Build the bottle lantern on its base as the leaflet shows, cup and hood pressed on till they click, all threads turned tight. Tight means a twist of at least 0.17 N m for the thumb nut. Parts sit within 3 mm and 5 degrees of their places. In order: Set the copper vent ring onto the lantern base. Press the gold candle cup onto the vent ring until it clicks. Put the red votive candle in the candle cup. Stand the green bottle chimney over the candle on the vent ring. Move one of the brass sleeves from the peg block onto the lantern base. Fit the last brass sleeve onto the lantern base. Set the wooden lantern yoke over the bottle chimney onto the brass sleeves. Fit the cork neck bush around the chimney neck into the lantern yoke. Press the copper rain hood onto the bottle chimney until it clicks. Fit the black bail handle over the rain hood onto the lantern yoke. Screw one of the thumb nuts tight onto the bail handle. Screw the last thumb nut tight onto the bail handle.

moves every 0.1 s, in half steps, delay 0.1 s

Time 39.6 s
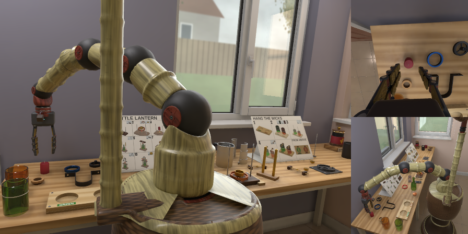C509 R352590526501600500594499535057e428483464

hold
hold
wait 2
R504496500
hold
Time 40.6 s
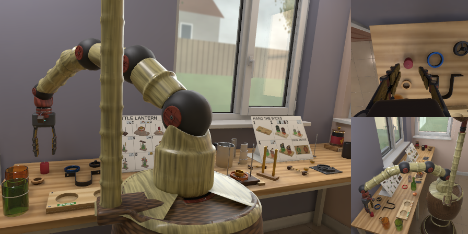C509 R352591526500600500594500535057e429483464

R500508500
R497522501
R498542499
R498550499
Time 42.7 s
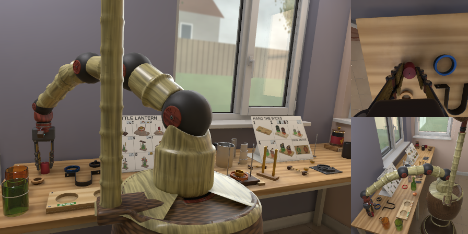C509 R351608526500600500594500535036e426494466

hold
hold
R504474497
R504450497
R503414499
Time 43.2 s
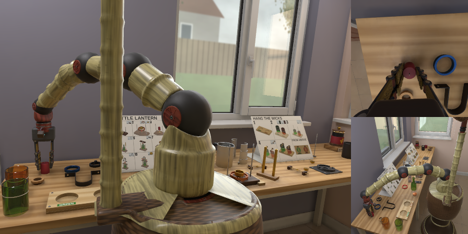C509 R351607526500600500594500535036e426493466

R504394497
R501376498
R503368499
R509364500
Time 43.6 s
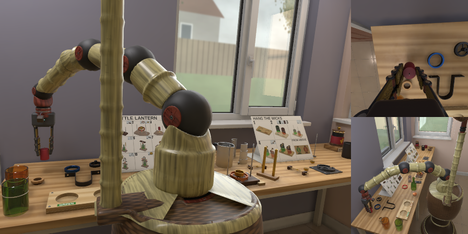C509 R351587526500600500594500535036e429481463

R525370500
R557388500
R590412500
R616444498
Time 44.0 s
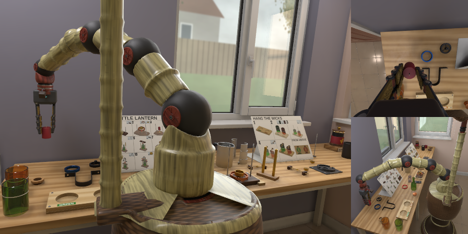C509 R356562526500600500594500535036e436466460

R628470500
R633490499
R632494501
R633494499
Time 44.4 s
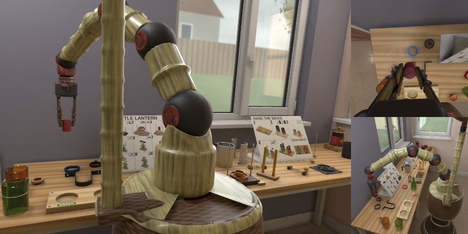C509 R381555526499600500594501535036e452449457

R635492500
R635492500
R635492500
R632492501
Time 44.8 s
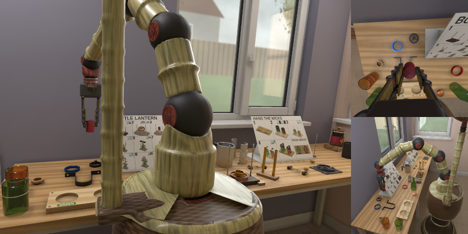C509 R408555526499600500594501535036e467438453

R632492501
R632494501
R635494500
R635494500
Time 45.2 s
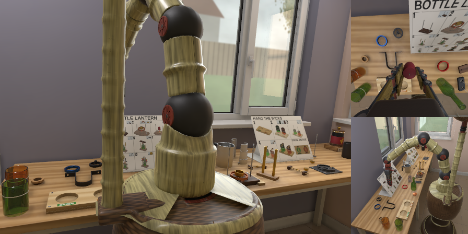C509 R435554527499600500594501535036e481431449

R634492502
R632492501
R632494501
R635496500
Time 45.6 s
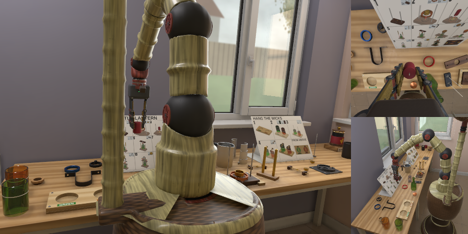C509 R462553527499600500594501535036e493427444

R634494502
R634494502
R634494502
R634494502
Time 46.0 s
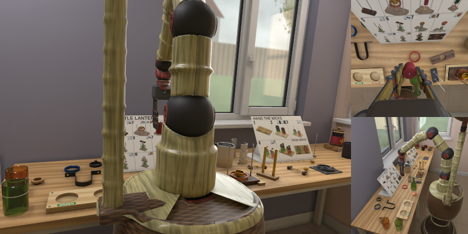C509 R489553527498600500594502535036e503425442

R634494502
R632494501
R632494501
R633492503
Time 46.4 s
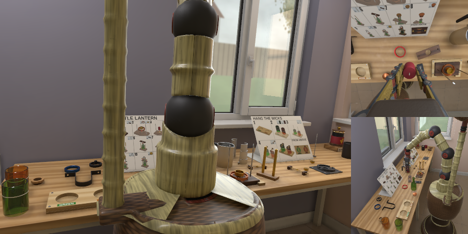C509 R516553527498600500594502535036e512424441

R633494503500500496500
R632494501
R632494501
R632494501
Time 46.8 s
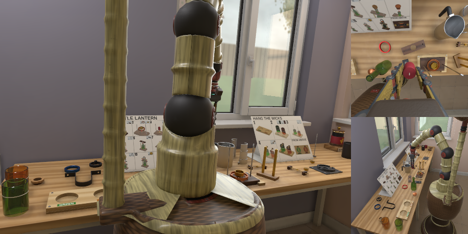C509 R543552528499600500594501535036e521426443

R631500500
R626518499
R615540500
R585576499
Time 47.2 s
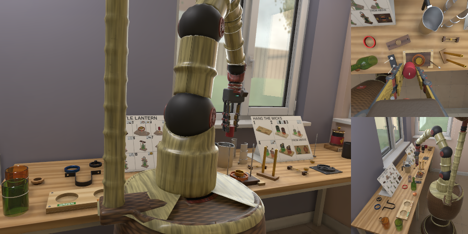C509 R573554528499600499594501535036e535431450

R553602500
R522618498
R505614498
R499598497
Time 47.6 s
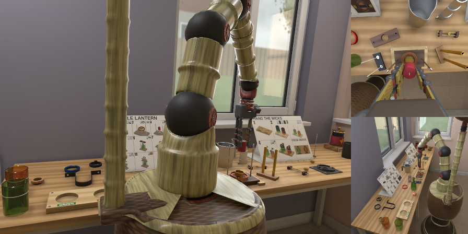C509 R583572528499600499594501535036e542439457

R498580499
R498554499
R498532499
R498510499
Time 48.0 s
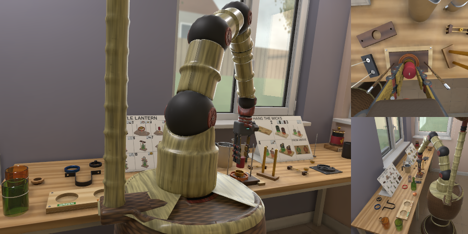C509 R583590528500600499594501535036e546448464

hold
hold
hold
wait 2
R497496496
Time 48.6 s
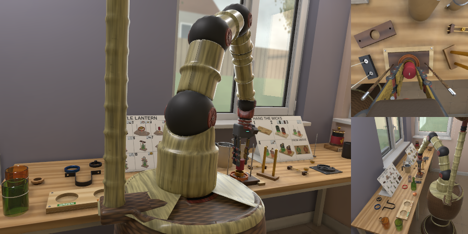C509 R583592528500600500594500535036e546449464

R495496497
R495496497
hold
hold
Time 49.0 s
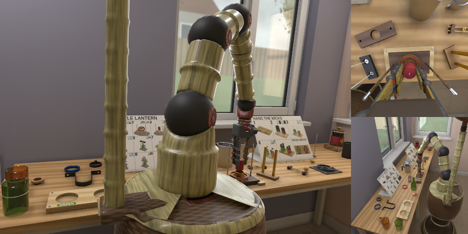C509 R583592528500600500594500535036e546449464

hold
R499498497
R499502497
R498506495
R498508495
R498508495
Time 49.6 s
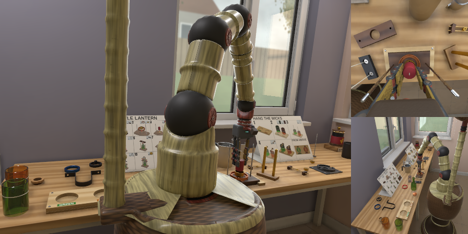C509 R583593528500600500594500535036e546449465

R499508497
R499508497
R499508497
R497508496
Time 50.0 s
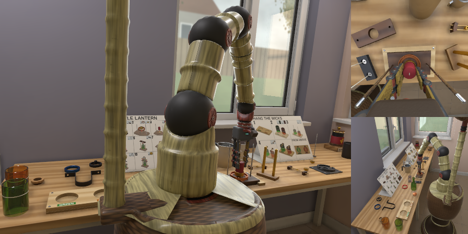C509 R583595528500600500594500535036e547450466

R497508498
R497508498
R497508496
R497506496
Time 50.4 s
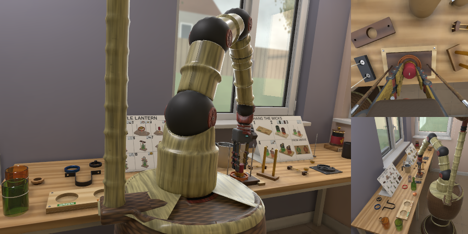C509 R583598528500600500594500535036e547452467

hold
hold
R499500497
R499498497500500500518
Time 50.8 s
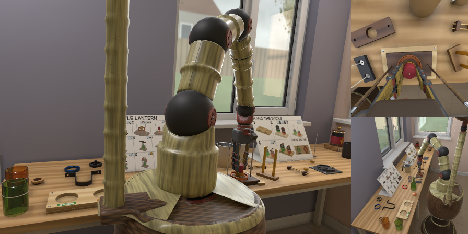C509 R583598528500600500594500535036e548452467

hold
hold
hold
hold
